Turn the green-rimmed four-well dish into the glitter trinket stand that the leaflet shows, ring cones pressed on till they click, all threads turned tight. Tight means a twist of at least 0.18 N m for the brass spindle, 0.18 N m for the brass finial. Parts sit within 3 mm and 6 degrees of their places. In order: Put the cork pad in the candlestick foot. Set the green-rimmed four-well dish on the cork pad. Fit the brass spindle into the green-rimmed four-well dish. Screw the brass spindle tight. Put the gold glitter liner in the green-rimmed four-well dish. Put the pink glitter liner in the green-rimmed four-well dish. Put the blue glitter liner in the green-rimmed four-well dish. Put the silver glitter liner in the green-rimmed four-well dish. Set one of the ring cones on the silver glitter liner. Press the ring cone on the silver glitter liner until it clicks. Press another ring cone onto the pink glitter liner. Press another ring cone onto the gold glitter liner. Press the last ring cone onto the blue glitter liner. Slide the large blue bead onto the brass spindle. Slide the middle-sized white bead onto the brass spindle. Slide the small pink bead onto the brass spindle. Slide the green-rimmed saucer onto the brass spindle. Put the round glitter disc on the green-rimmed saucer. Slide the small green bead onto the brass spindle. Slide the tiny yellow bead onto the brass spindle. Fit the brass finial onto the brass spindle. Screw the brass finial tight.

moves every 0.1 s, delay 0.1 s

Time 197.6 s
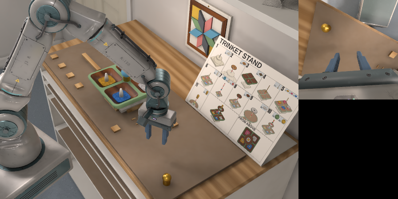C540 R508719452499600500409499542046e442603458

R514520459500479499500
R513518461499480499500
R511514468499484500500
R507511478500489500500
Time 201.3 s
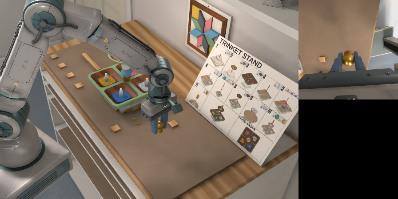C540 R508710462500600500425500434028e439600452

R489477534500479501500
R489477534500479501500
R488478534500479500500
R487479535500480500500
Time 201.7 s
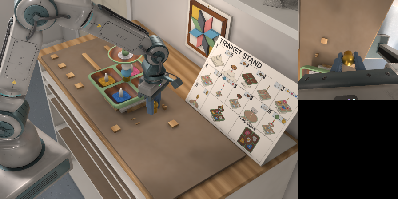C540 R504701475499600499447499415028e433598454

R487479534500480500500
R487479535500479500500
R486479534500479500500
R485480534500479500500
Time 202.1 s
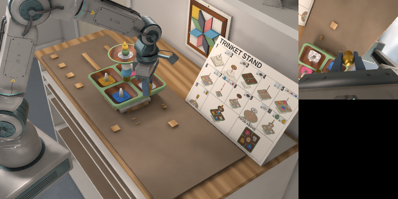C540 R499693489500600499473499404028e428596457

R486480535501480500500
R486480535501480500500
R485481535500480500500
R485481535500479500500
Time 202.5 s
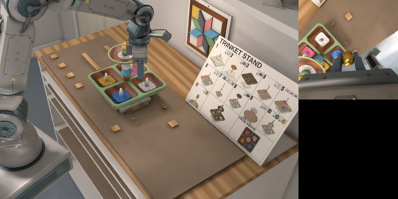C540 R494685503500600500501500400028e424595459

R485482535500479501500
R485482535500479501500
R485483536500479500500
R485484537500479500500
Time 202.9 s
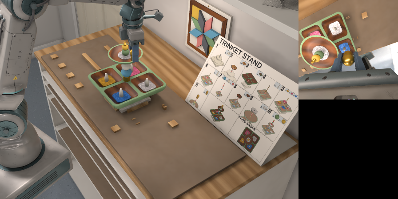C540 R488678517500600499530499405028e424595462

R485485536500480500500
R486487536500480500500
R487491534500481500500
R490497528501485500500
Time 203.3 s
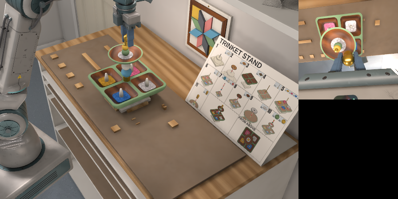C540 R483672532500600499556499417028e426596466

R493504518501489500500
R497506509500494500500
hold
hold
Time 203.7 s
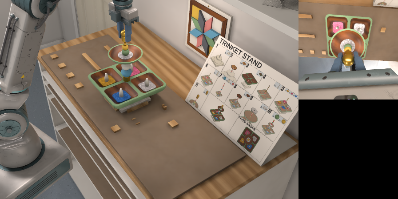C540 R480673539500600499567499425028e429598469

R500499500501500500500
R500499499
hold
hold
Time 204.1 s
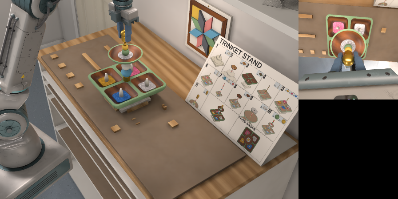C540 R480673539500600500567500425028e429598469

R500501500499500499500
R500503500
R500506500
R500508499
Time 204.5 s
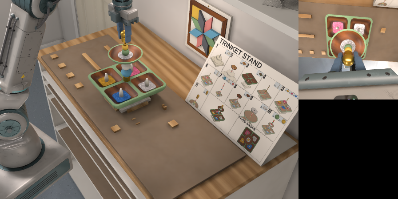C540 R480674539501600499567499425028e429598469

R500509499
R500509499
R500506500
hold
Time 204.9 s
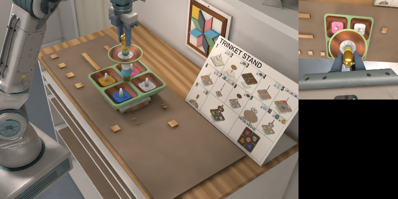C540 R480677539501600499567499425028e429598470

hold
R500502499500524500500
R500501499500549500500
R500501499500563500500
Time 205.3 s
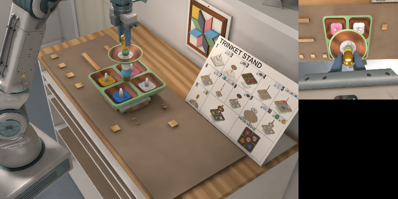C540 R480677539501600499541499409028e429598471

R500501499500564500500
R500502499500564500500
R500502499500565500500
R500502500500565500500
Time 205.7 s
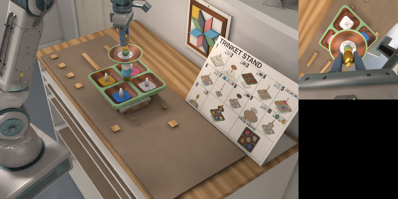C540 R480677539500600498467499406028e427598472

R500502500499565500500
R500502500499565500500
R500502500500565500500
R500502500500564500500
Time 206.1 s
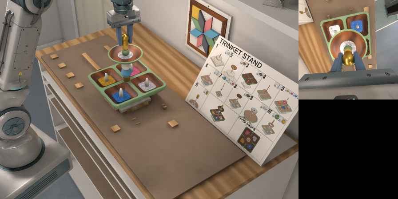C540 R480677539499600498403499476028e424598475

R500502500500564500500
R500502499500564500500
R501502499500565500500
R501502499500565500500
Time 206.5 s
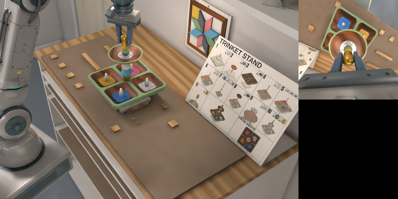C540 R480677539499600499413499549028e423598477

R501502500500565500500
R501502500500564500500
R501502499500564500500
R501502499500565500500
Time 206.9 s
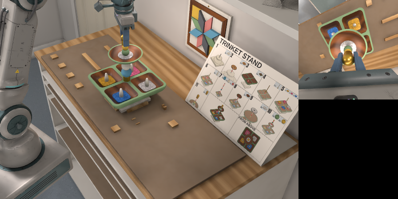C540 R480677539499600500483500598028e421597478

R501502499500565500500
R501502499500565500500
R501502499500565500500
R501502499500565500500
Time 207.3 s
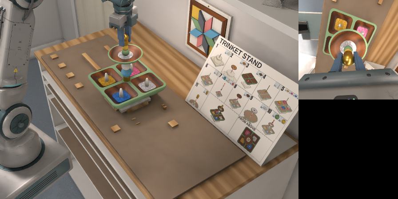C540 R480677539500600501565500576028e418597480

R501502499500564500500
R501502499500564500500
R500502499500565500500
R500502499500565500500
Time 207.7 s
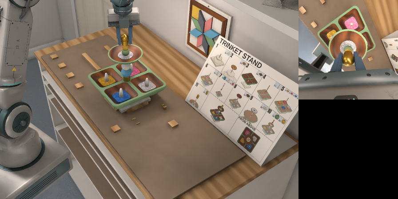C540 R480677539501600501600499499028e416597482

R500502499500561500500
R501502499500540500500
R501502499499518500500
hold
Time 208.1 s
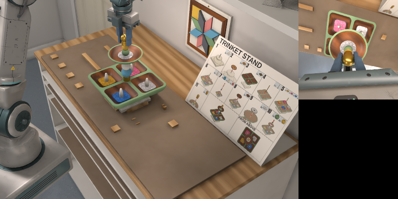C540 R480677539501600500577499437028e414598484

hold
hold
R501502499500500500514
hold
hold
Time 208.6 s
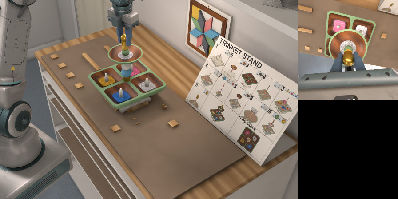C540 R480678538501600500576499435036e414598484

hold
R499500500500487500500
R500500500500463500500
R500499500500444500500
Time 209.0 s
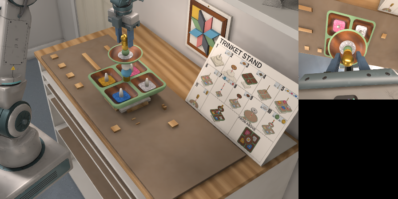C540 R480678538501600500579499439042e414598484

R500498501499437501500
R500498501499437501500
R500499500499436501500
R500500500500436500500
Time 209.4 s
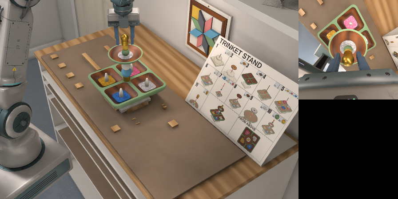C540 R480678539500600499599500515042e416598482

R500500500500436500500
R500500500500436500500
R500500500500436501500
R500500499500436501500
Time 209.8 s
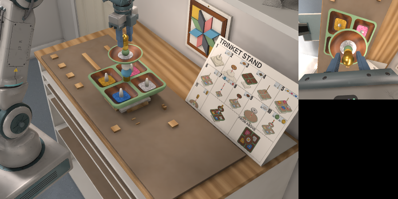C540 R480678539500600499551501586042e418597480

R500500500500437500500
R500500500500437500500
R500499500500436500500
R500500500500436500500
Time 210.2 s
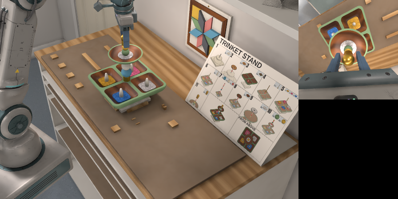C540 R480678539500600499467500594042e420597478

R500500500500436500500
R500500500500436500500
R500500500500436500500
R500500500500436500500
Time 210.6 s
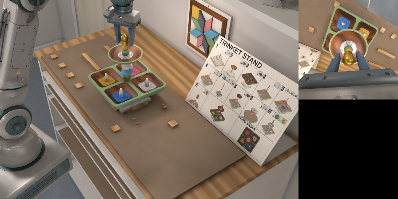C540 R480677539500600500403500524042e423597476

R500500499499436500500
R500500499500436500500
R500500500500437500500
R500500500500437500500
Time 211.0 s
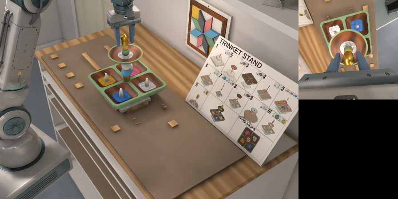C540 R480678538500600499414499450042e424598475

R500499500500436500500
R500500500500436500500
R500500500500436500500
R500500500500436500500
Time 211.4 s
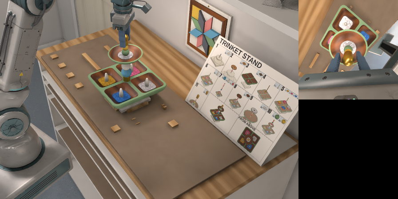C540 R480677538500600499483499401042e426598473

R500500500500436500500
R500500500500449500500
R500500500500473500500
R500500500500492500500
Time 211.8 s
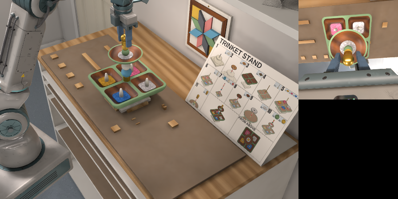C540 R480677538500600499561499421042e429598471

hold
hold
R500500500500500500477
hold
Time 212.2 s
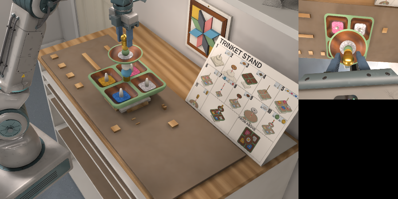C540 R480678538500600499567499426041e429598470

hold
hold
R500500500500514500500
R500500500500537500500
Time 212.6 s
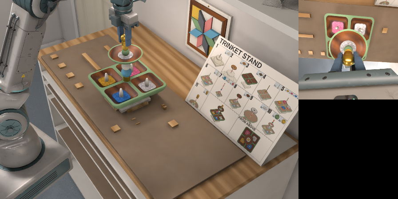C540 R480678539500600499566499425028e429598470

R500500500500555500500
R500500500500562500500
R500500500500564500500
R500500500500564500500
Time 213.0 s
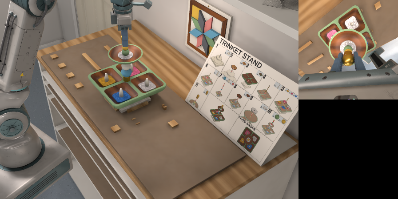C540 R480678539500600499499499400028e427598472

R500500500500564500500
R500500500500564500500
R500500500500564500500
R500500500500564500500
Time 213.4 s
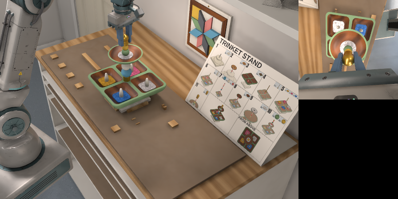C540 R480678539499600499416499446028e424598475

R500500500500564500500
R500500500500564500500
R500500500500564500500
R500500500500564500500
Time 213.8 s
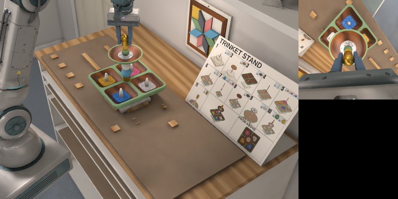C540 R480678539499600500402499520028e423597476

R500500500500564500500
R500500500500564500500
R500500500500564500500
R500500500500564500500
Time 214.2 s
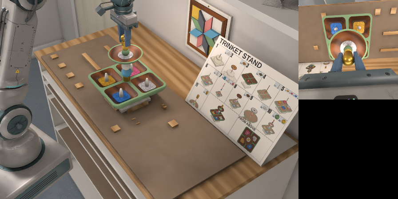C540 R480678539500600500453500588028e420597478

R500500500500564500500
R500500500500564500500
R500500500500564500500
R500500500500564500500
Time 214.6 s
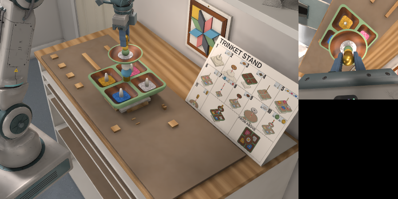C540 R480678539500600500538500593028e418597480

R500500500500564500500
R500500500500563500500
R500500500500563500500
R500500500500564500500
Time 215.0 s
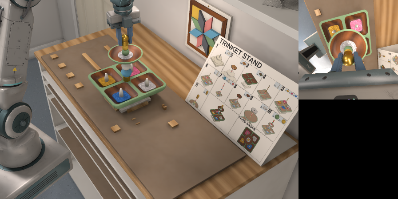C540 R480678539500600500598500520028e416598483

R500501500500564500500
R500501500500564500500
R500501500500551500500
R500500500500528500500
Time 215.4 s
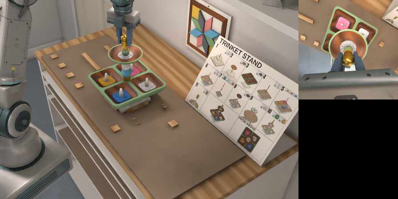C540 R480678539500600499585499447028e414598485

hold
hold
hold
R500500500500500500514
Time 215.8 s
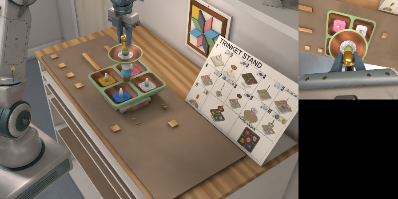C540 R480678539500600499576499435028e414598485

hold
hold
hold
R500500500500487500500
R500500500500463500500
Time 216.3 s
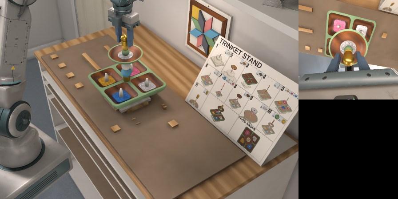C540 R480678539500600499576499435042e414598485

R501500500500444500500
R501500499500437501500
R500500500500437501500
R500500500500436500500
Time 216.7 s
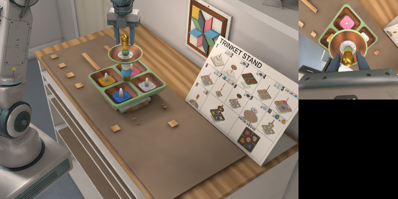C540 R480678539500600499600500494042e415598484

R500500500500436500500
R500500499500436500500
R500500500500436500500
R500500500500436500500
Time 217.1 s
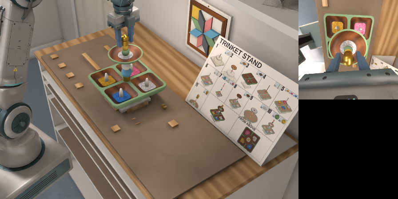C540 R480678539500600499569501573042e417598481

R500499500500436500500
R500499500500436500500
R500500500500436500500
R500500500500437501500
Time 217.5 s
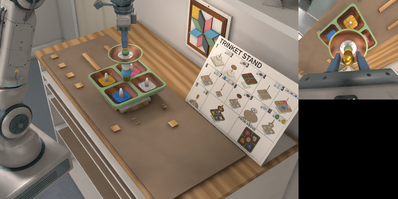C540 R480678539500600500488501599042e419597479

R500500500500437500500
R500500500500436500500
R500500499500436500500
R500500499500436500500
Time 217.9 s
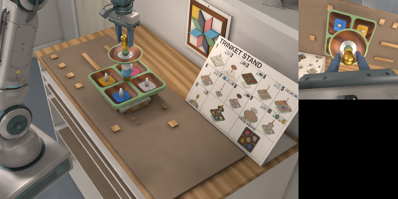C540 R480678539500600500416500554042e421597477

R500500500500436500500
R500500500500436500500
R500500500500436500500
R500500500500436500500
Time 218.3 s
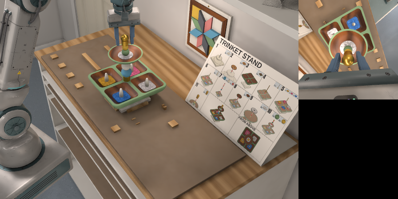C540 R480678539500600499405500470042e423597475

R500500500500436500500
R500500500500437500500
R500500500500437500500
R500500500500436500500
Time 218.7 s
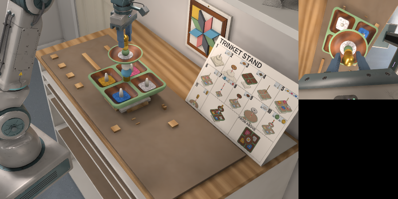C540 R480678539500600499462499407042e426598474

R500500500500436500500e509502492
R500500500501436500500
R501500500501449500500
R500499500500473500500
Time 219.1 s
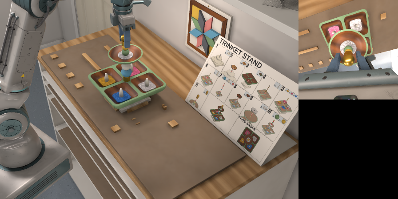C540 R480678539500600499547500412042e429598471

R500500500500492500500
hold
hold
R500499500500500500477
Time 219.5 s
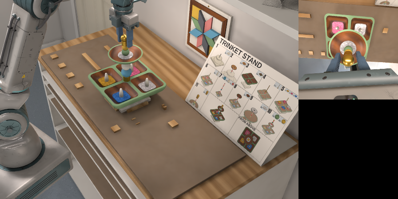C540 R480678539500600500567500426042e430599470

hold
hold
hold
R500499500500504500500
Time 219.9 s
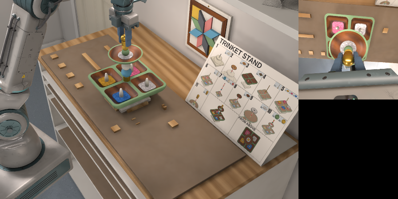C540 R480678539500600500567500426028e430599470

R500500500500525500500
R500500500500547500500
R500500500500561500500
R500500500500563500500
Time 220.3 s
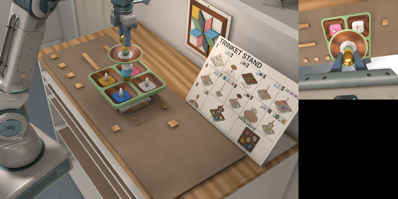C540 R480678539500600500541500409028e429598471

R500500500500564500500
R500500500500564500500
R500500500500564500500
R500500500500564500500
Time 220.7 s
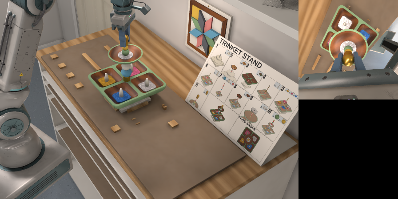C540 R480678539500600500456500410028e426598473

R500500500500564500500
R500500500500564500500
R500500500500564500500
R500500500500564500500
